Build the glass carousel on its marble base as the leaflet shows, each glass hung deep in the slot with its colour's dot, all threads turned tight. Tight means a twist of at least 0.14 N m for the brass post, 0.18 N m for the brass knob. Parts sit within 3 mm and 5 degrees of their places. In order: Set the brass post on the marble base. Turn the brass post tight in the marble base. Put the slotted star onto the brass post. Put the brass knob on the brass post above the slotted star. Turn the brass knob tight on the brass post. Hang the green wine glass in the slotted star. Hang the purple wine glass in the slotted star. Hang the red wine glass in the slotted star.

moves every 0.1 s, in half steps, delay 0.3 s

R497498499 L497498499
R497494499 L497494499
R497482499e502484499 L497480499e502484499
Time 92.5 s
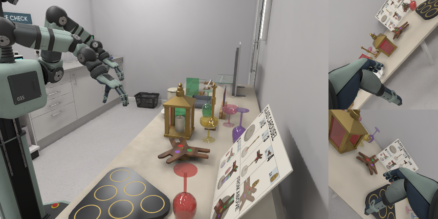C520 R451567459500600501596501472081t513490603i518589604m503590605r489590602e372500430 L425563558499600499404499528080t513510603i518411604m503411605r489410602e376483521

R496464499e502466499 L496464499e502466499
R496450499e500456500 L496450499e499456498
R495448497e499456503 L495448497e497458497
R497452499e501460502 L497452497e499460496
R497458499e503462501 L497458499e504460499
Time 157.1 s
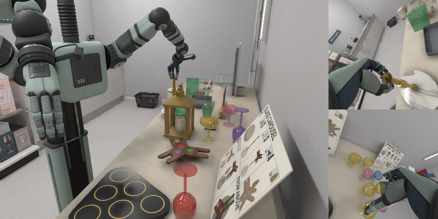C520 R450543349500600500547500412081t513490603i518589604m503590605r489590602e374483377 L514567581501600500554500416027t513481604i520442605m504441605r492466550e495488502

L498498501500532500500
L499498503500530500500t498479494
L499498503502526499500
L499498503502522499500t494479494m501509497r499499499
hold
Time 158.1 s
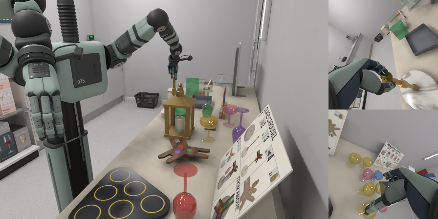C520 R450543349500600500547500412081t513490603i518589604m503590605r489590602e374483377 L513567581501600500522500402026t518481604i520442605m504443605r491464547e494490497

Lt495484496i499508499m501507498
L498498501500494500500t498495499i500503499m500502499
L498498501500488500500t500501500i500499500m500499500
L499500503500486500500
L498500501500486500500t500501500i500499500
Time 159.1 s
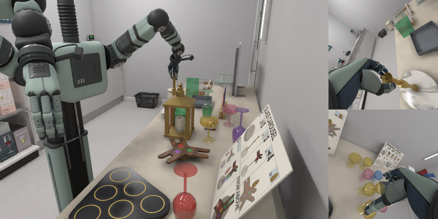C520 R450543349500600500547500412081t513490603i518589604m503590605r489590602e374483377 L514567581500600501532501405032t517484605i520439605m504439606r491464547e494490497

Lt497503500m501497500r501501505
L497494503r500500504
L497478503
L498460501
L501444497499504498500r500500501
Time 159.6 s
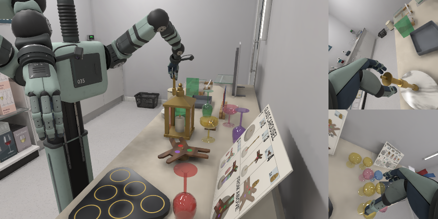C520 R450543349500600500547500412081t513490603i518589604m503590605r489590602e374483377 L514567581500600501532501405048t514491605i520431605m505430605r492466553e494490497

L506436492500508500500
L518444479500514500500
L534460461500520500500
L546480441500524500500
L548492434498526501500
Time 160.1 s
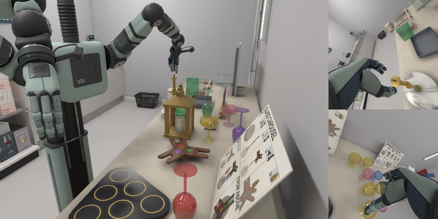C520 R450543349500600500547500412081t513490603i518589604m503590605r489590602e374483377 L515555580501600501528500404048t513491605i520431605m505430605r492466555e489484496

L530498456500516500500e477486489
L508500487500506500500e476466516
Le476456535
Le478456543
Le480458547
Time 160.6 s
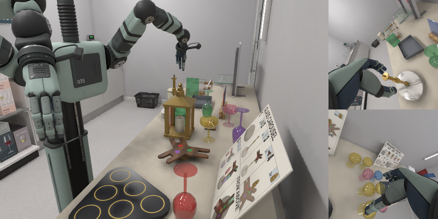C520 R450543348500600501547500412081t513490603i518589604m503590605r489590602e374483377 L525551566500600501510501401048t513491605i520431605m505430605r492466555e481479490

Le483462550
Le484468554
L500500500e487472557
L498500501e490476558
L501500485500504500500t500503500i500497500m500497500e489482544
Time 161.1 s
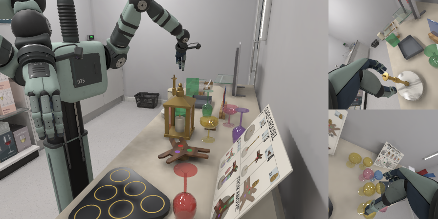C520 R450543349500600500547500412081t513490603i518589604m503590605r489590602e374483377 L524551567500600500510500401048t513491605i520430605m505430605r492466555e476470500

L511500446500516500500t500506500i500493500m500493500
L519498410500528500500t500509500i500490500m500490500
L519496393500532500500t500511500i500489500m500489500
L514498390499532498500t500512499i500491500m500489500
L507498392499532498500t500511498i500491499m500489499
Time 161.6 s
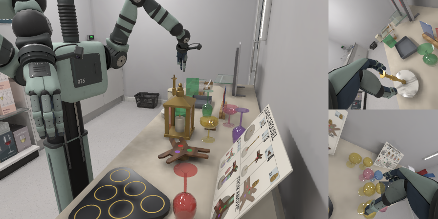C520 R450543350500600500547500412081t513490603i518589604m503590605r489590602e374483377 L526551559500600500502500400056t513495605i520426605m505426606r492466555e471464511

L503498396500532500500i500494499
L504500398498532501500m500496500
L503502396498532501500e475502477
L501504394498532501500e484500490
L499510395500532500500e494500494
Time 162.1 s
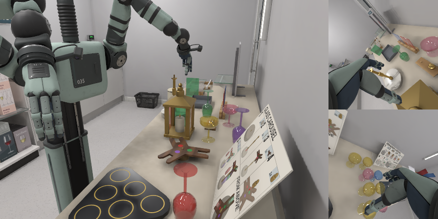C520 R450543349500600500547500412081t513490603i518589604m503590605r489590602e374483377 L530551527501600501469501405080t513510603i520411604m505410605r492466555e460464497

L498518398500532500500e508502497
L495526401498532501500e518506496
L491536404498532501500e525512494
L489550409499532498500e533520485
L484562421499532498500e537528479
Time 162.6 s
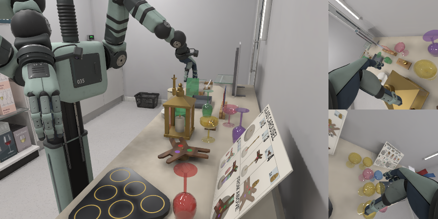C520 R450543349500600500547500412081t513490603i518589604m503590605r489590602e374483377 L530554501500600501445501417080t513511603i520411604m505410605r492466555e458464495

L481574430500532500500e534532468
L477584444500532500500e541540470
L475592456500532500500e542546467
L474596466498532501500e536552461
L474598473498532501500e542560463
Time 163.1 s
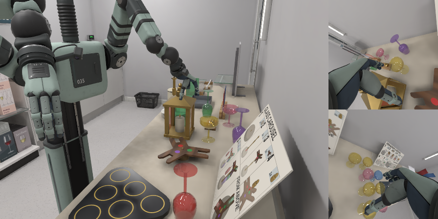C520 R450543349500600500547500412081t513490603i518589604m503590605r489590602e374483377 L525573477500600501420501439080t513511603i520411604m505410606r492466555e468472489

L475598475499532498500e548568465
L480596477499530498500e549576471
L483586480500526500500e542574475
L488570489500522500500e541564489
L492550496499516498500e532550496
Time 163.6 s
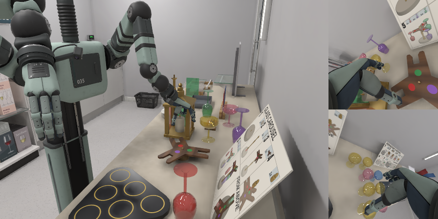C520 R450543349500600500547500412081t513490603i518589604m503590605r489590602e374483377 L519599468500600500406501465080t513511603i520411604m505410606r492466555e479488479

L496532499499510498500
hold
L499502503
hold
hold
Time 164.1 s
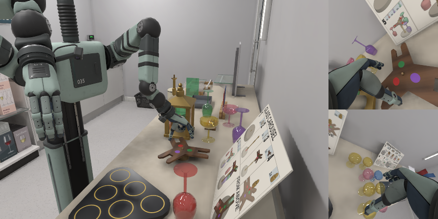C520 R450543349500600500547500412081t513490603i518589604m503590605r489590602e374483377 L517612466501600501402501478080t513511603i520411604m505410606r492466555e486499477

hold
hold
L501498504
L501498504
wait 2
L497512505
L494524506499502503500
L491536505
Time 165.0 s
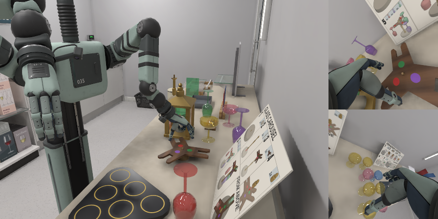C520 R450543349500600500547500412081t513490603i518589604m503590605r489590602e374483377 L517611466501600500402501478080t513511603i520411604m505410606r492466555e486499477

L494544506
L496544506
L499540503t500493502i500502501m500502500
L499532503t500489502i500505501m500506500
L499524503t500487501i500508501m500509500
